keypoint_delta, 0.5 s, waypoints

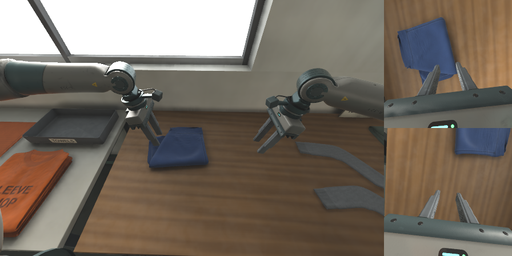R 262 442 336, -21 98 1, 4 0 100, 46. L -140 442 371, 21 98 -1, -4 0 -100, 46. Base. Head 2 46. Camera 1440, 0 72 69, 100 0 0

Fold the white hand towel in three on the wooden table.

R501500500500500500500500500 L500500499501500502501500502 B496459500 E501500
